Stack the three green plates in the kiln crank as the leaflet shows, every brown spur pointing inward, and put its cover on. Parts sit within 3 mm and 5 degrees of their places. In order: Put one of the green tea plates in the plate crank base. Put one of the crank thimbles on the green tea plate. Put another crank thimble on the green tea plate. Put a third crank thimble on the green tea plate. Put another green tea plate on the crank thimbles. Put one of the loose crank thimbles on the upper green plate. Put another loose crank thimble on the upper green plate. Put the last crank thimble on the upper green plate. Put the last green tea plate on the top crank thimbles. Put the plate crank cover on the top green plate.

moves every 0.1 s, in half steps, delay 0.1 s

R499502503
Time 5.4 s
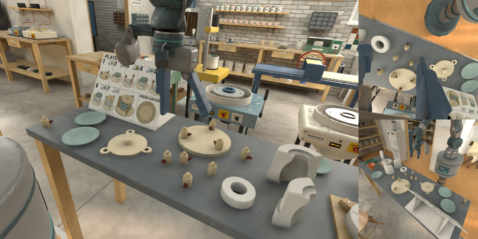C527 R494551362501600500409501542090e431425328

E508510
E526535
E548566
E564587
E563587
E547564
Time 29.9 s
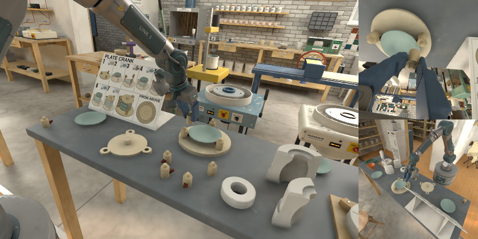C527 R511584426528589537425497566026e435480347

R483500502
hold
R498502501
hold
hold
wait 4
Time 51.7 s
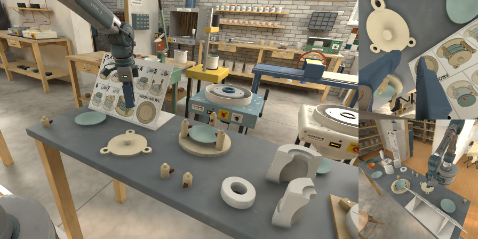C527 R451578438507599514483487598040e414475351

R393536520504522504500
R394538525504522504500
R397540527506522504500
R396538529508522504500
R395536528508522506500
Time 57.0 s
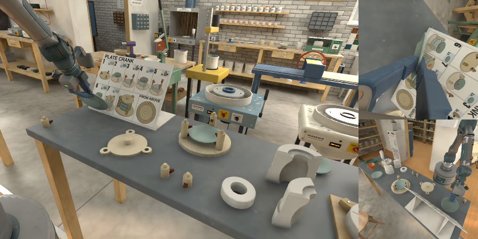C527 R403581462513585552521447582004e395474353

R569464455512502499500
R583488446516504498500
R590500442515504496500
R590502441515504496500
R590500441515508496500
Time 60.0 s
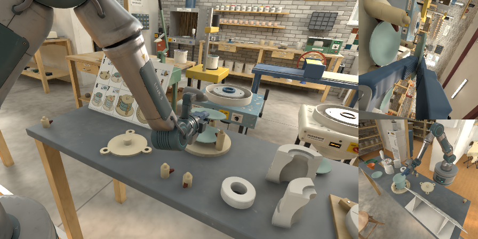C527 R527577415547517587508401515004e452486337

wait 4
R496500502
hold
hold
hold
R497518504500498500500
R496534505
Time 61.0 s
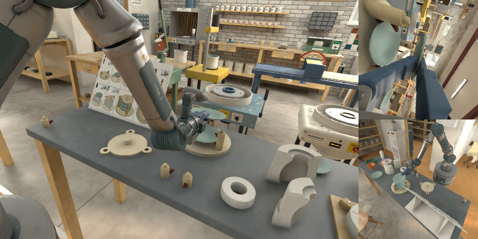C527 R527577415546516587508401514004e452486337

R497544504498498501500
R497544504
R499536503
R498528501
R498516501
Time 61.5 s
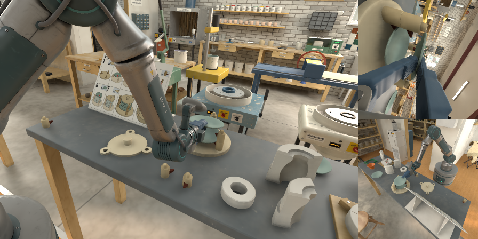C527 R526586415545517587508402515004e458491340

hold
R496502502
R498502501
hold
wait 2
R497504499
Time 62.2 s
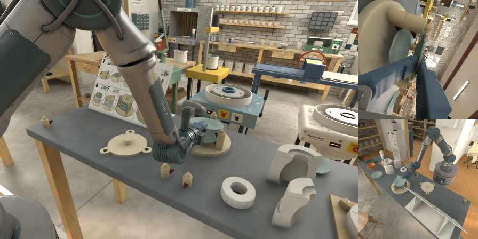C527 R526588415545518587508402516004e459492341

R496504500499500498514
hold
hold
hold
R498502501500500500511
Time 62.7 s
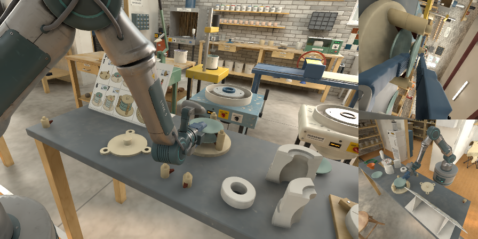C527 R526588415545518587508402516020e459492341

hold
hold
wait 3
R491502487
R482500469
R477488460495500503500
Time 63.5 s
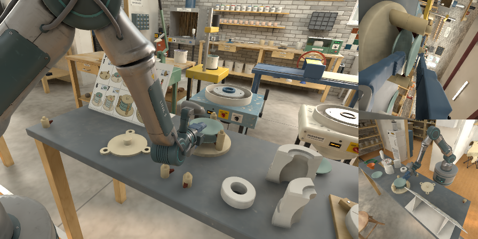C527 R525588413545518587508402516031e459492340

R474474464488500507500
R464460478477498508500
R446460492469496505500
R421478508466492500500
R400500515467488492500
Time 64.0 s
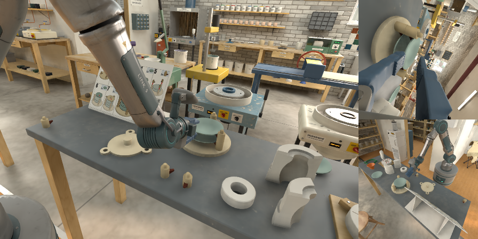C527 R516580407543534583511406533031e445480332

R389514523470482488500
R386514525470480487500
R387514525471478486500
R387514522474476486500
R389514522475474487500
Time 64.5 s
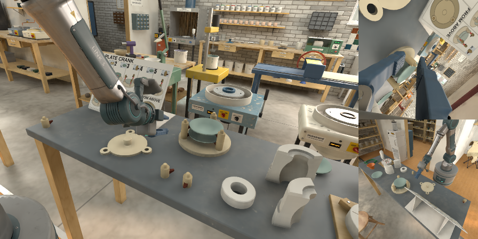C527 R487582412536551578494418557031e425471331

R392514523476474486500
R394514523477472484500
R396514520478470485509
R399512522479470486500
R400514523480470486500
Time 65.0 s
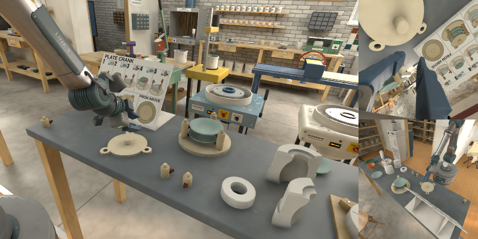C527 R461585416526563573469434568031e412467328

R400514522481468487500
R402514522481466487500
R404512521482468486500
R406514521483468487500
R404514522484466485500
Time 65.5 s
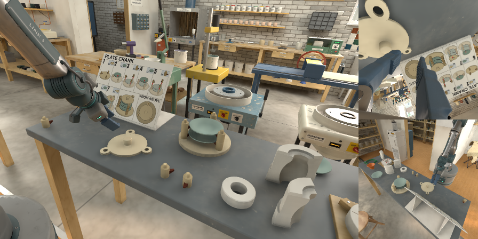C527 R436587420516572567443451566040e404466325

R406514522484466486500
R403516521485466487500
R404516519486466488500
R404516520487466487500
R403518521487466488500
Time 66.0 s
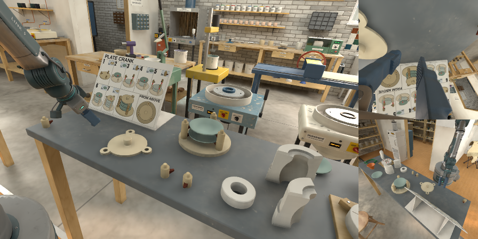C527 R413588425507579560420468551040e399466326

R398520521485466486500
R397522520488466487500
R396520519487466487500
R397520519486466487500
R395518520488464488500
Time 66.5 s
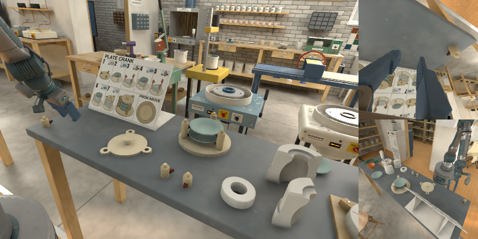C527 R389590429501586551405484528040e395467332

R397518519487464488500
R395516519487464489500
R396516521488466490500
R411512517489470491500
R430510514492476492500
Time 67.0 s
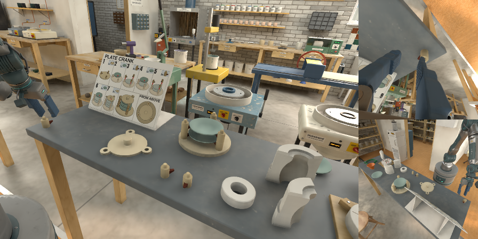C527 R364593433497591541400498499040e387470341

R458508511494486498500
hold
R498504504
hold
hold
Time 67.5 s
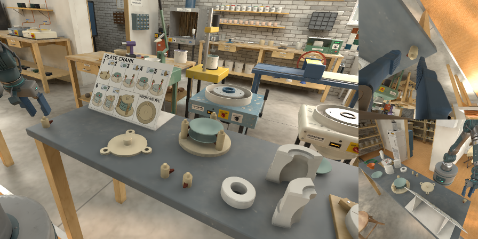C527 R356594434496592538400500491040e383472345

R498504504
hold
hold
R500506504
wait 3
R499524512500500498500
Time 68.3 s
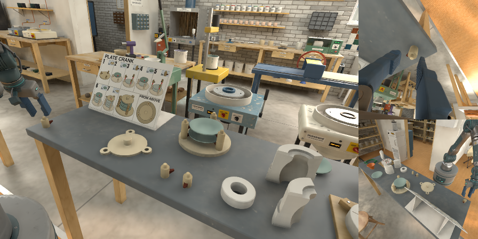C527 R356594435496592538400499491040e383472346

R500544520
R498556524
R498552522
R498542518
R499530514
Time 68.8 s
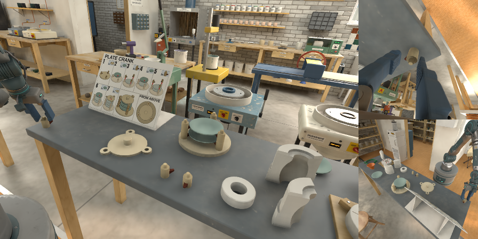C527 R356603438497592538400500491040e380476354

R499516508
hold
hold
R500504502500500500460
hold
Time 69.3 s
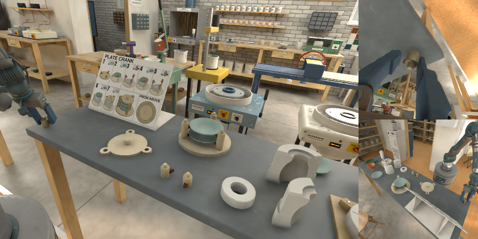C527 R356607440497592538400500491040e379478357

hold
hold
hold
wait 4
R500504500
hold
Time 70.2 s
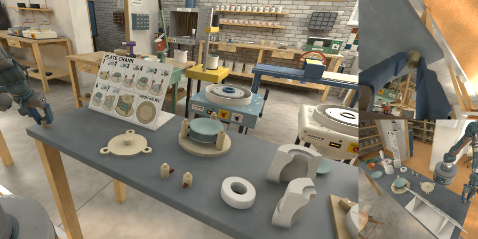C527 R356607440497592538400500491026e379478357

hold
hold
R498474504
R504446502500502500500
R530432499498506500500
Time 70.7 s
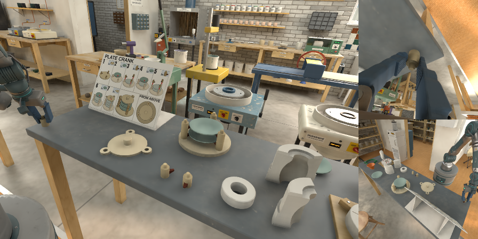C527 R356603440497592538400500491026e380477356

R562444498496512500500
R591464497496516500500
R604482493496520498500
R610490492496522498500
R610490492496524496500
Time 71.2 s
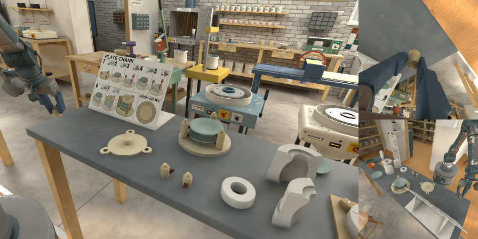C527 R376592438501593536400500503026e388471346

R612490492496524496500
R610490494498524498500
R610490493498524498500
R610490493498524498500
R611490494498524498500
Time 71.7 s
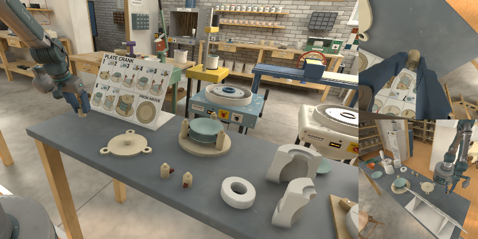C527 R404588436508594533403500524026e396470342

R612490493498524499500
R611490495499524498500
R611490495499524498500
R610490495499524498500
R611490494499524498500
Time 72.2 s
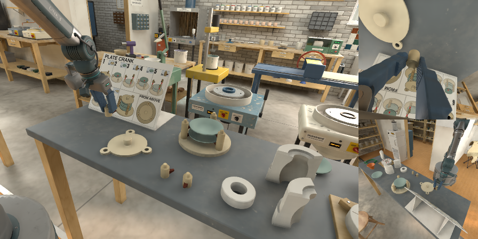C527 R433585433514595530410500543026e404470341

R611490493499522498500
R611490493501522497500
R611490494502520499500
R611490494502520499500
R611490494502520499500
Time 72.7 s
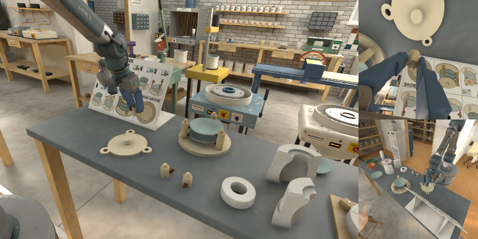C527 R461582431518594527419499559026e412471342

R611490493502520496500
R610490492503518497500
R609488494504516496500
R611488495504516496500
R606488493504516496500
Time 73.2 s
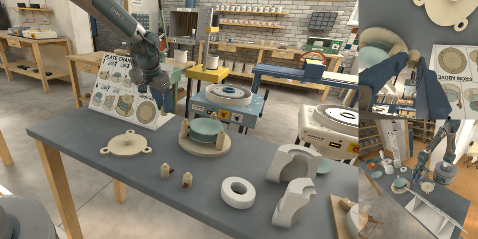C527 R490578429523594527429497571026e423475345

R590492495503512497500
R569494497503510497500
R540496500
hold
hold
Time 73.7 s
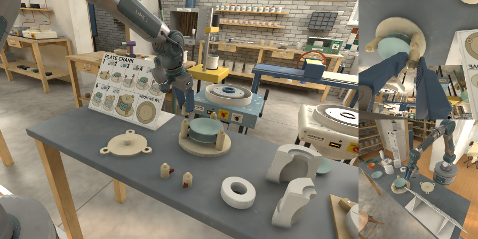C527 R509576427527593526436497577026e432479348

hold
R499502502
hold
hold
hold
hold
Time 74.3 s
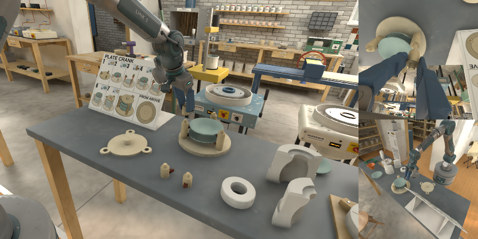C527 R509576427527593527436497577026e432479348

hold
R497500500
R496498499
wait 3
R501522498
R503538497501502498500
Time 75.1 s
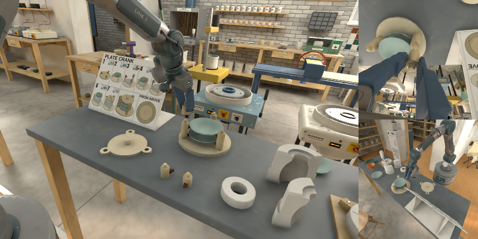C527 R508576427527593527436497577026e431478347

R503544497
R498532499
R497524500
R497518500
R499512502
